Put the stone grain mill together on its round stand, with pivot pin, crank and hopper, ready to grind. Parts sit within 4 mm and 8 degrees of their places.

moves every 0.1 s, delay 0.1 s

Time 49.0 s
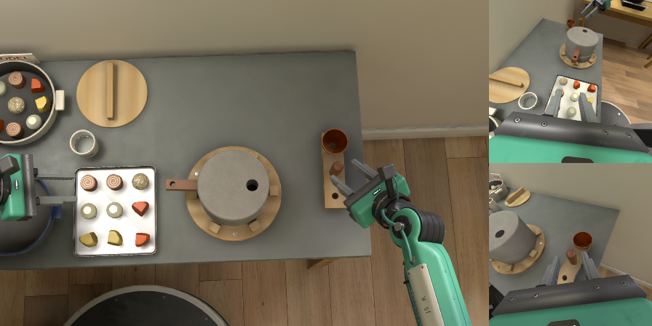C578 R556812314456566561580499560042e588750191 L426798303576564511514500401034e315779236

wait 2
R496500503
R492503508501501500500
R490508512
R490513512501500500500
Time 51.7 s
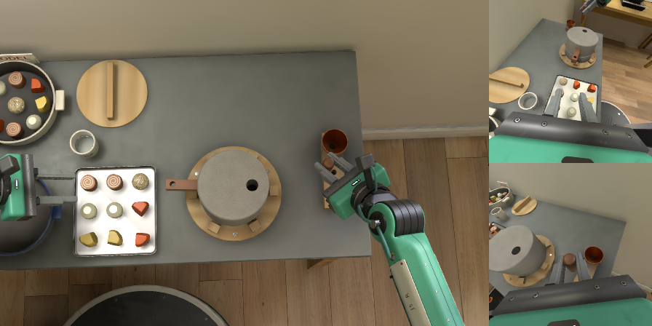C578 R541801315456566561580498560022e590747194 L426798303576564511514500401034e315779236

R452473486500498501500
R450478485
R448483484
R447488483501498500500
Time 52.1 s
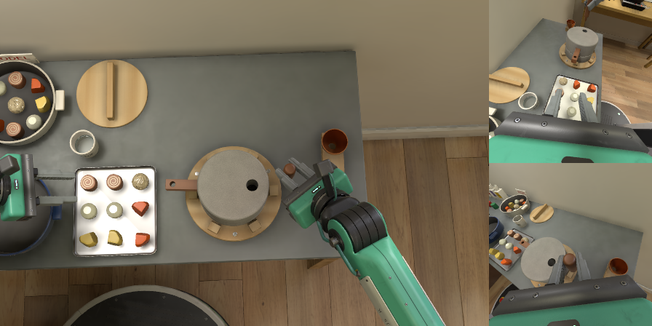C578 R521791310455566560579498561022e588750195 L426798303576564511514500401034e315779236

R447492484
R447497484500498500500
R447502484
R449507484500499501500
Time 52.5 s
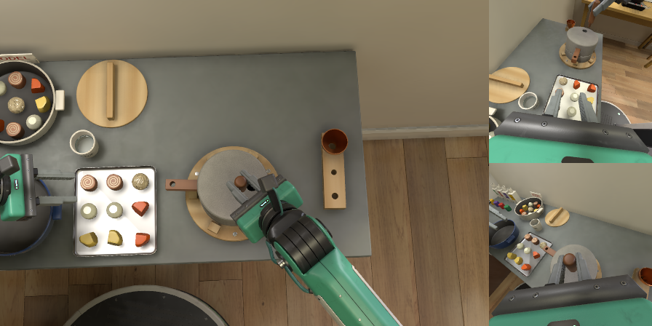C578 R498789304453566560578498563022e579764198 L426798303576564511514500401034e315779236

R454510486
R467509489
R480507493
R491506496
